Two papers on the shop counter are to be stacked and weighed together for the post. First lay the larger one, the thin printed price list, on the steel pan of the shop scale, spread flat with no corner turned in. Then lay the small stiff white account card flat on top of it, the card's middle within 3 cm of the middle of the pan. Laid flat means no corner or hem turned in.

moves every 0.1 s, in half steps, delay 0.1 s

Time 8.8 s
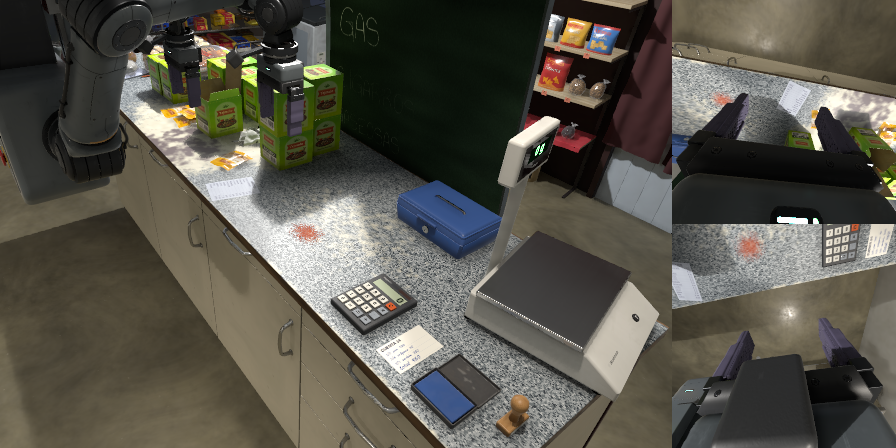C535 R477607488500600500561500421094e422544435 L412620548500600500439500579094e340538584

hold
R500496500 L500496500
R500486500e500486500 L500486500e500486500
R500472500e501470498 L500472500e502470501
R500460500e501460498 L500460500e500460500
R500452500e497456503 L500452500e497458497
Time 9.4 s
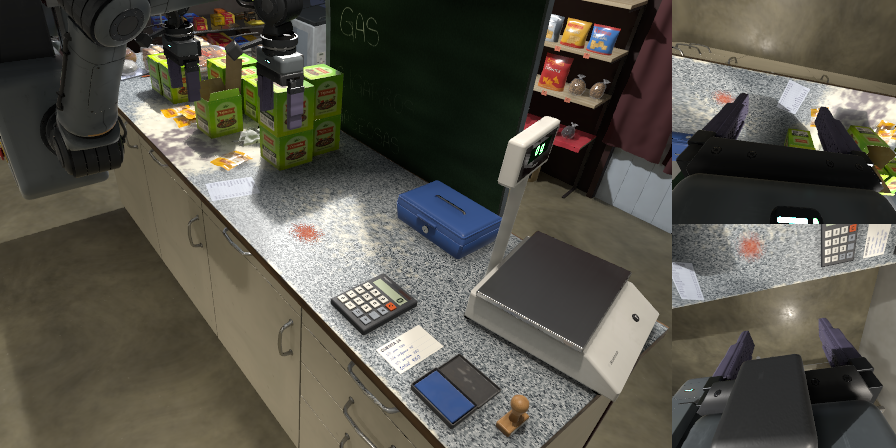C535 R477602488500600500561500421094e422540436 L412615548500600500439500579094e340535584

R500450500e495454507 L500450500e497458497
R500456500e499458504 L500456500e499460497
R500462500e500462500 L500460500e500460500
R500462500e500460500 L500462500e500460500
R500462500e500460500 L500462500e502460501
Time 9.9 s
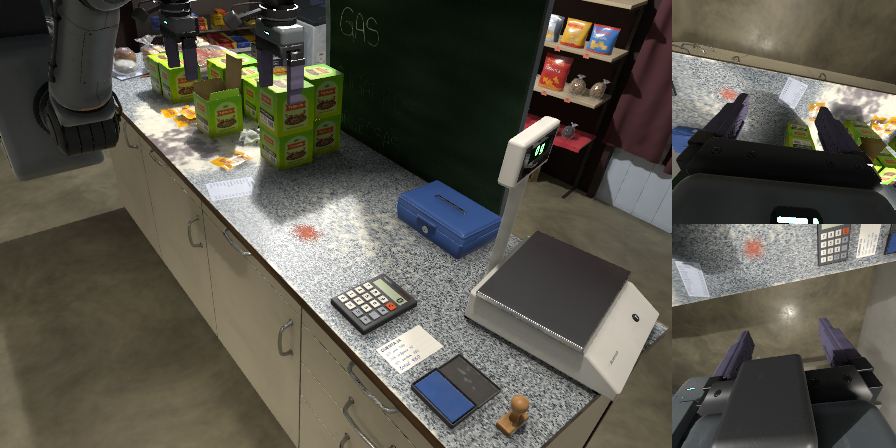C535 R477589488500600500561500421094e421528436 L412602548500600500439500579094e339523584

R500458500e500460500 L500460500e500460500
R500460500e503462499 L500462500e502460501
R500460500e500460500 L500460500e500460500
R500462500e500460500 L500460500e500460500
R500464500e501462498 L500462500e502460501
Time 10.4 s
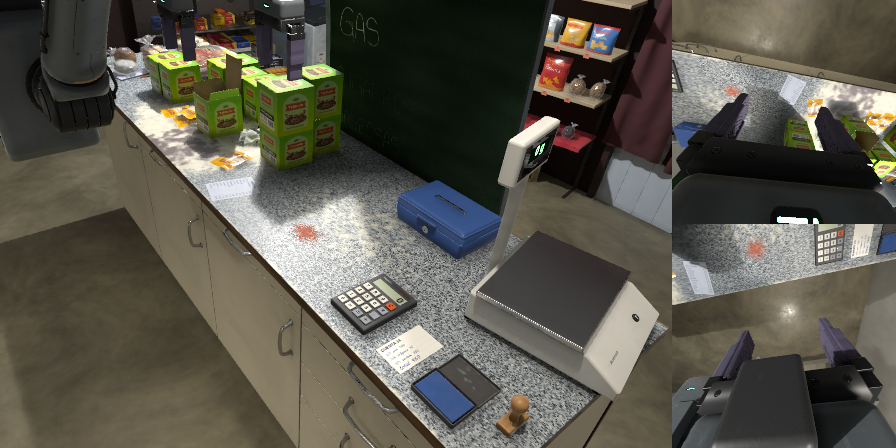C535 R477578488500600500561500421094e421517436 L412591548500600500439500579094e339512584

R500470500e505464493 L500470500e505462504
R500482500e506476494 L500482500e505472504
R500494500
hold
R500498500
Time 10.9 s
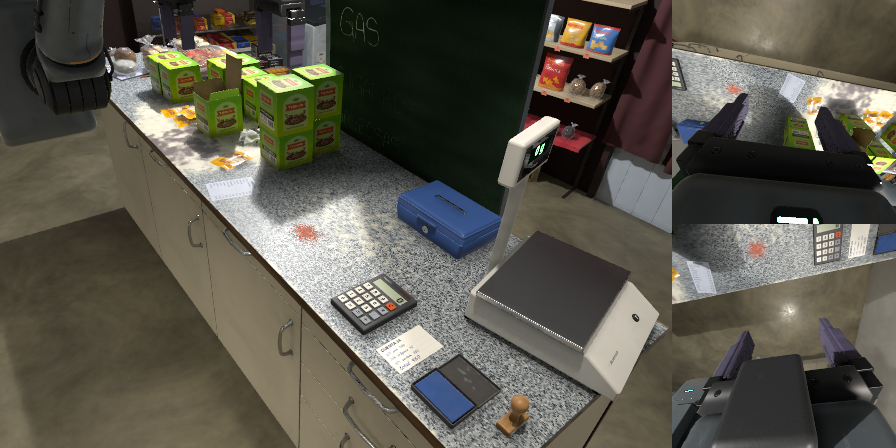C535 R477573488500600500561500421094e422510435 L412586548500600500439500579094e340504584

hold
hold
B500499500
B498493500
B495483500
L501500496 B492473500
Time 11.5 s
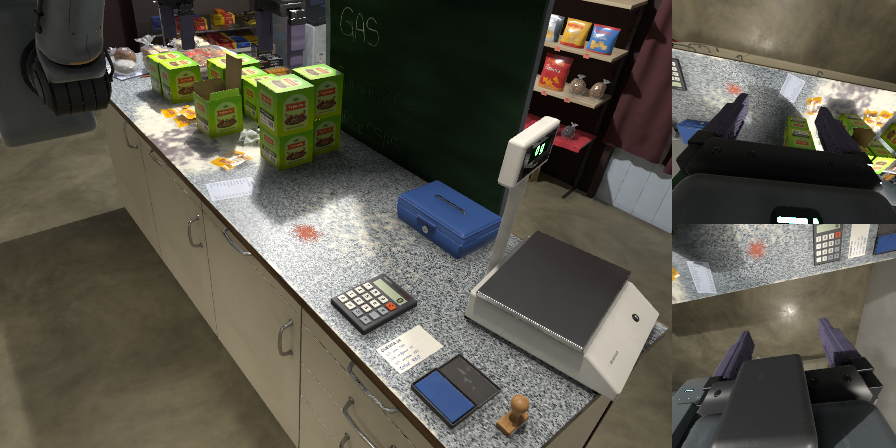C535 R477573487500600500561500421094e423510434 L413586547500600500439500579094e340504583

B489465500
B487457500
B485450501
B484445501
B483441500
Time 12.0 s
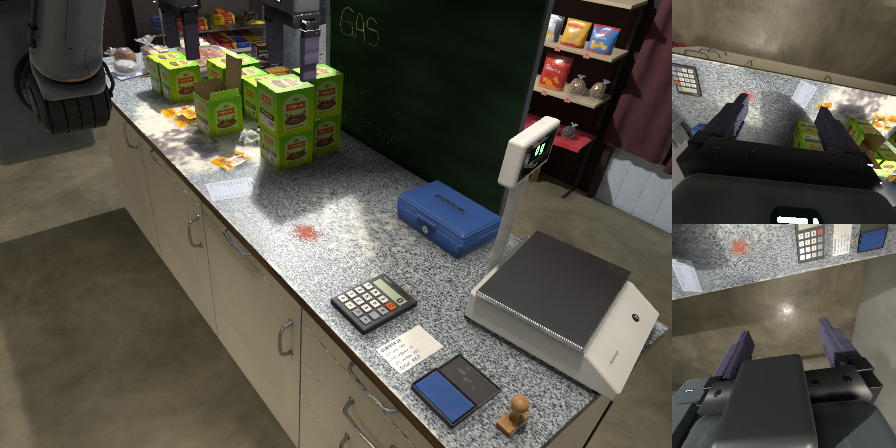C535 R485572466500600500561500421094e430510414 L421586526500600500439500579094e348504563

B482438500
B481436500
B481437500
B482440501
B483443501
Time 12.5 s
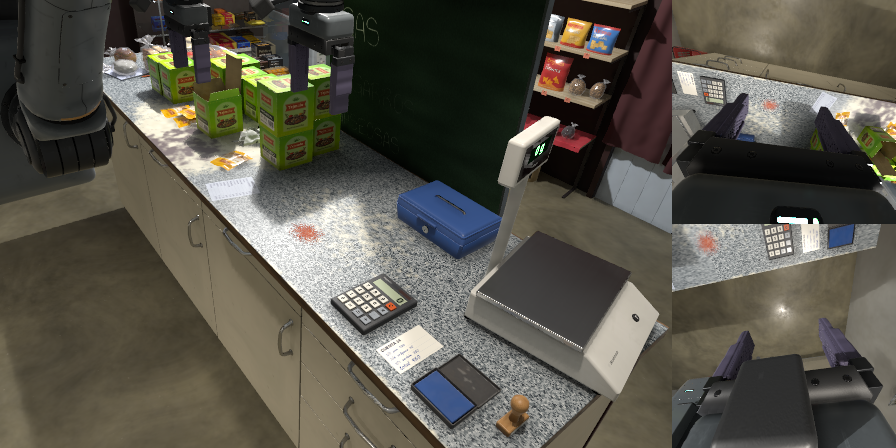C535 R498572432500600500561500421094e444510380 L434586492500600500439500579094e361504529

B485448500
B487454500
B488461500
B491469500
B494478500
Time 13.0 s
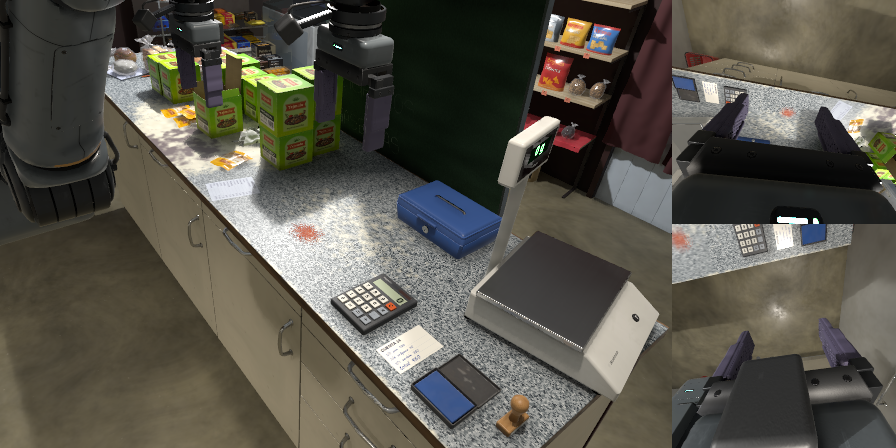C535 R509572406500600500561500421094e454510353 L444586465500600500439500579094e372504502

B496488500
hold
hold
hold
hold
